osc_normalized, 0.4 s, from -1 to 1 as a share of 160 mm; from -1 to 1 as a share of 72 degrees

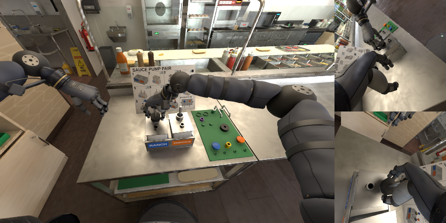R 493 81 166, 0 -1 -100, 28 96 -1, 51, tips 15 14 124, 23 80 125, 6 80 125, -10 41 65, -22 40 59. L 441 322 232, -1 0 -100, -10 100 0, 44, tips 15 -17 124, 23 -76 126, 6 -77 125, -10 -40 66, -21 -39 59. Base. Camera 131 5 562, 71 4 -71, 6 -100 0

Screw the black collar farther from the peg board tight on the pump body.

[0.004, 0.001, -0.003, 0.001, 0.002, 0.546, -0.06, 0.000, 0.000, 0.000, 0.000, 0.000, 0.000, 0.000, 0.000, 0.000, 0.000, 0.000, 0.000, 0.002, -0.006, 0.009, 0.000, 0.000, 0.000, 0.000, 0.000, 0.000, 0.08, 0.000, 0.000, 0.000, 0.000, 0.000, 0.000, 0.000, 0.000, 0.000, 0.000, 0.000, 0.000, 0.000, 0.000, 0.000, 0.000, 0.000, 0.000]
